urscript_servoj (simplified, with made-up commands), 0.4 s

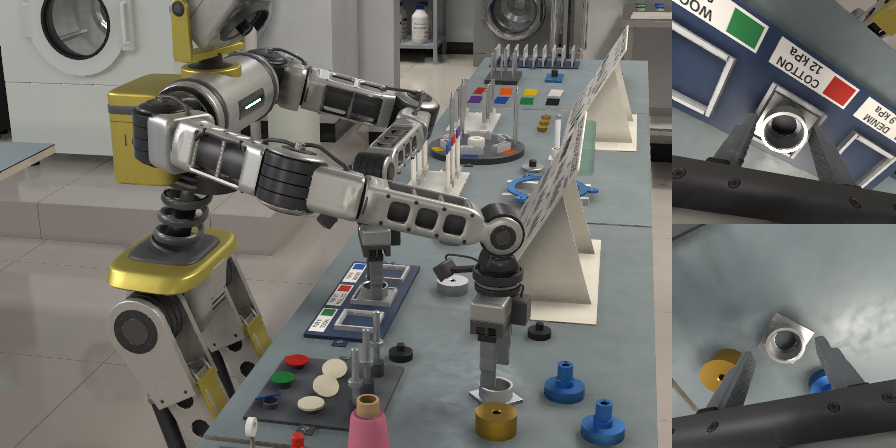R joints 87 34 -106 52 -80 75 -156, 578 -304 871, 0 1 -100, 11 99 1, 68. L joints 74 17 -96 111 -108 85 -65, 322 5 851, 0 0 -100, -34 94 0, 59. Torso joints 415. Base. Camera 768 -1701 1567, -27 91 -32, 96 28 -2
right: servoj([1.5271, 0.5893, -1.8546, 0.9148, -1.4012, 1.3071, -2.7291])
right: rq_move(97)
left: servoj([1.3003, 0.3038, -1.6813, 1.9408, -1.8865, 1.4875, -1.1316])
left: rq_move(118)
set_torso([0.415])
set_base([0.000, 0.000, 0.0000])

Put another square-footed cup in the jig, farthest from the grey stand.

left: servoj([1.3058, 0.3047, -1.6755, 1.9456, -1.8791, 1.4927, -1.1298])
left: rq_move(99)
set_base([0.000, 0.000, 0.0001])
